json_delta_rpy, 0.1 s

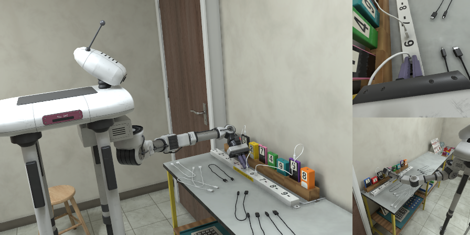R 862 85 50, 0 -74 -67, -100 0 -1, 8. Base. Camera -58 -1470 822, 32 91 -26, 93 -36 -10

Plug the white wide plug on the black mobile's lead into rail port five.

{"arm": {"grip": 0.20}}
